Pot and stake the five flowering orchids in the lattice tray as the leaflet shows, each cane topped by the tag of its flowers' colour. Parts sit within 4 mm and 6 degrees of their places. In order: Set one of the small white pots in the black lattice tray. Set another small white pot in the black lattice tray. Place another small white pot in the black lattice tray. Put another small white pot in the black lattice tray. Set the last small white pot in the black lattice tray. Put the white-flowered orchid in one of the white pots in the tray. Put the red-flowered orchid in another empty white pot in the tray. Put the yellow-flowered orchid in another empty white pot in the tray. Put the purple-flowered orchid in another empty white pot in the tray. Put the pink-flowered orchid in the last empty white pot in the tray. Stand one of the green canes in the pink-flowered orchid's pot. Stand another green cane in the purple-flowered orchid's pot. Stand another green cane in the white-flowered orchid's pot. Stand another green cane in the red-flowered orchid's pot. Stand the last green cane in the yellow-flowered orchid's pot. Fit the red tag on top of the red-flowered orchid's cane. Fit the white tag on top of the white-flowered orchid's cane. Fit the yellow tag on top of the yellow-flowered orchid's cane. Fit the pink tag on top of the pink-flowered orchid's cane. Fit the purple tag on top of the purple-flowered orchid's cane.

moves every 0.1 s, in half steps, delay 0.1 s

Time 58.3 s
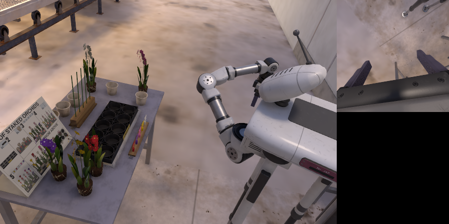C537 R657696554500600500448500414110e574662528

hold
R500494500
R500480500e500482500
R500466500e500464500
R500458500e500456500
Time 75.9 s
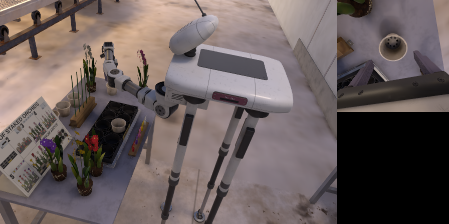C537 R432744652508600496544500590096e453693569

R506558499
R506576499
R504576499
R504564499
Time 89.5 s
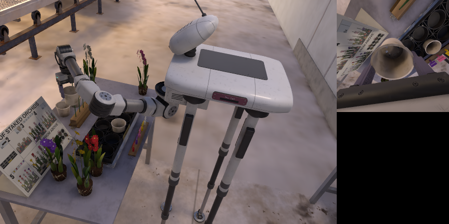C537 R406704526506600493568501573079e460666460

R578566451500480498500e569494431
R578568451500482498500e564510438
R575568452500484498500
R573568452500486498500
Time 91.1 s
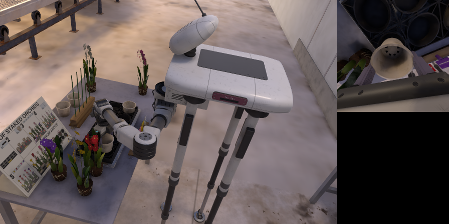C537 R452749495507600495543501590079e505680428

R502548498e496530497
R502556498500500502500e496536499
R502546500
R500534500
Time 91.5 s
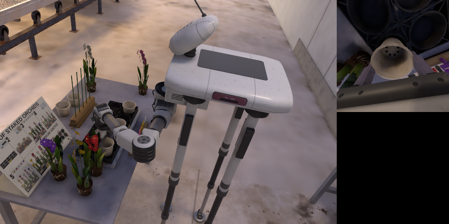C537 R453757494507600495543501590079e505685428

R500522500
R500510500
hold
R500500500
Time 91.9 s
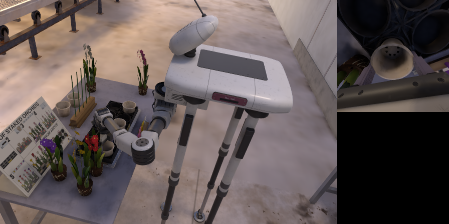C537 R453763494507600495543502590079e504688428

hold
R500500500500500500517
hold
hold
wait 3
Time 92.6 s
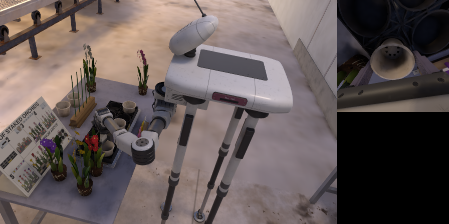C537 R453763494507600495543502590096e504688428

R500496500
R500472500
R498446500
R491434502
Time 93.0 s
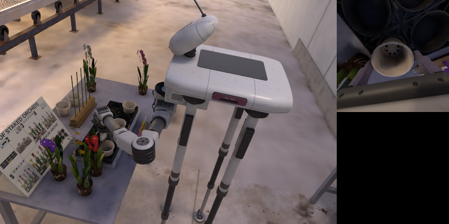C537 R453759494506600495543502590096e504687428

R481432504502502498500
R462436508500506498500
R444438513500510500500
R427438518500512500500
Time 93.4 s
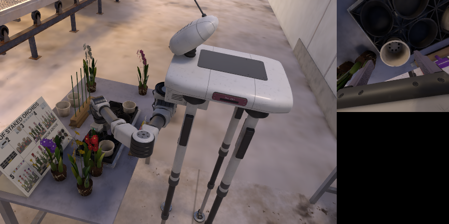C537 R445743496507600495547501588096e499678430

R416436519500514500500
R410436520500516500500
R408438522500516500500
R407438526502514502500
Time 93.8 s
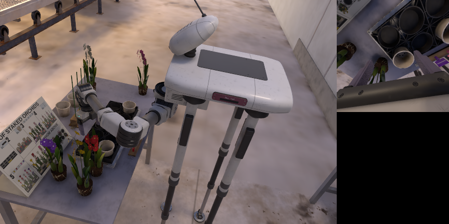C537 R427729501507600495556500583096e485672438

R408440530503516505500
R409442536506518509500
R408442542508518512500
R408444548510518512500
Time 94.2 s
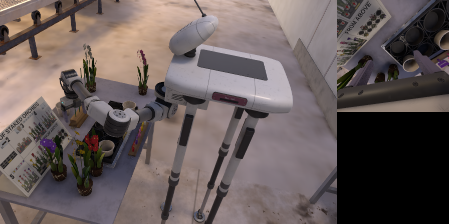C537 R410718507503600498565500576096e475669445

R411446555513520515500
R412448559517520518500
R413448564519520518500
R416450569521520519500
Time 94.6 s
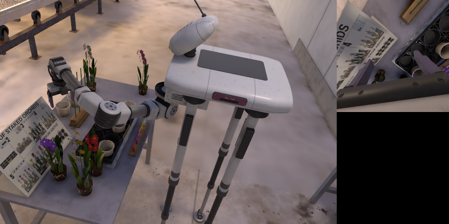C537 R392706518493599509575499566096e464668455

R417454575522522521500
R420460581527526520500
R423470586527530518500
R430494592525536515500
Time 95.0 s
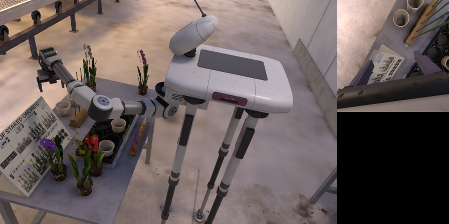C537 R373696537484594530587499549096e452671469

R441518596524542513500
R458548593519548508500
R472568584511550504500
R489586573506550501500
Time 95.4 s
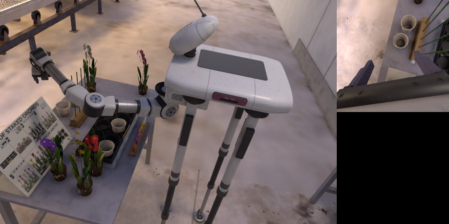C537 R364703554490588546598499522096e444678481

R499596565502548500500
R507602555498546502500
R513602548493544503500
R516602542493542503500
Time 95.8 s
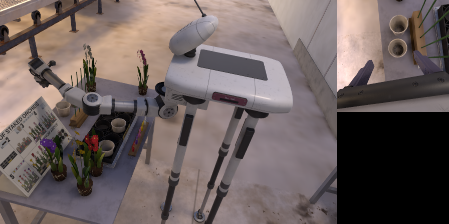C537 R364725568509589546599499483096e437690499

R517602538493540503500
R516590532493534503500
R513570525493528503500
R507538514496516501500
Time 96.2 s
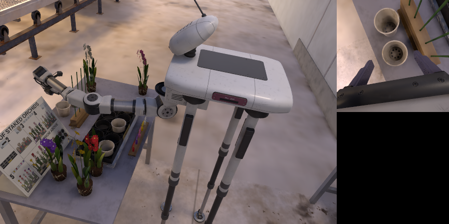C537 R368744575518591538591499458096e436697510

hold
hold
R500500500
R500504502
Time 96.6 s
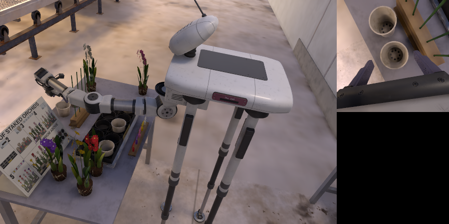C537 R368746576519591537590499456096e436698511

R503528507
R506554511
R509570514
R509570516
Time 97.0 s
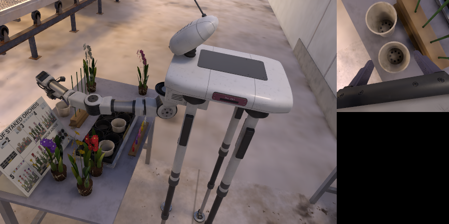C537 R369753577519591537590499456096e436701511

R507560514
R504544509500500500497
R501524504
R502512502
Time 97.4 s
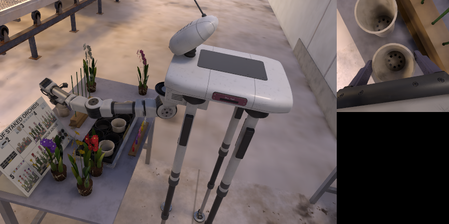C537 R370765580519591537590499456095e437707513

R500504500500500502497
hold
R500498500500500500497
hold
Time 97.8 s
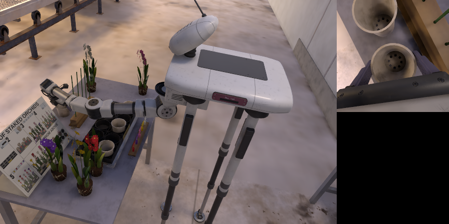C537 R370765580519591537590499456089e437707513

R500500500500500500497
R500500500
R500500500500500500497
hold
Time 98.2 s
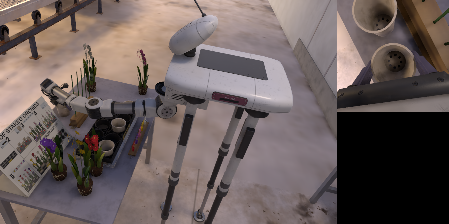C537 R370765580519591537590499456083e437707513

R500500500502500500497
hold
hold
R500472498
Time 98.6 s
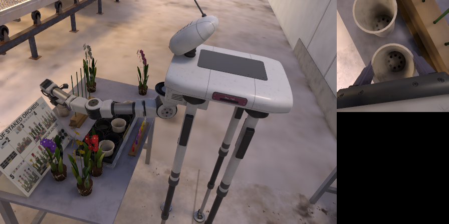C537 R370765580518591538590500456081e437708512

R501442496498498500497
R502422488498496500500
R504420480500496500500
R504416470500494498500
